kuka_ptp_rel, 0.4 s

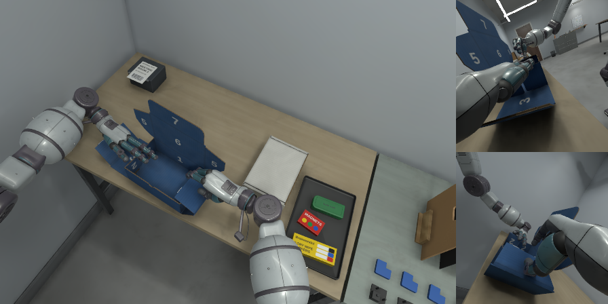R joints 45 34 -46 84 127 -50 -85, 663 -7 111, 10 70 -70, 10 70 71, 24, tips 25 30 147, 22 94 155, 9 54 93. L joints 48 26 -12 51 89 -103 -89, 672 290 10, -20 -42 -88, -3 91 -42, 34, tips 72 -128 92, 38 -177 119, 4 -189 127. Torso joints 543. Base. Camera 284 -232 987, 52 18 -84, 45 -89 8

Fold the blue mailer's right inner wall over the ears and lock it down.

R: PTP_REL {A1 0.00, A2 -0.01, A3 0.02, A4 -0.06, A5 0.03, A6 -0.04, A7 -0.03}
R: GRIP(46.3)
L: PTP_REL {A1 1.00, A2 -0.14, A3 0.23, A4 -2.99, A5 -1.00, A6 2.15, A7 -10.00}
L: GRIP(34.5)
